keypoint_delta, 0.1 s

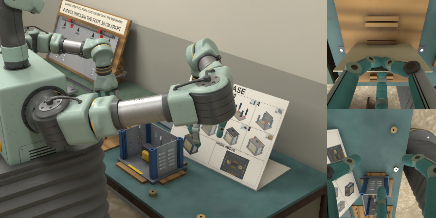R 93 662 1282, 0 100 0, -99 0 -15, 78, tips 0 -47 147, 41 23 147, -40 23 147. L -233 798 1789, 5 100 4, 93 -3 -37, 0, tips 0 6 145, 5 -3 146, -8 -4 146. Base. Camera 909, -1 41 91, 100 3 0

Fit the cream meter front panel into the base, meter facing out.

R500500499504500502495500501t500500500i501501500m499501500 L501454497537498485463500515t500474481i466519466m534519468 B500500500
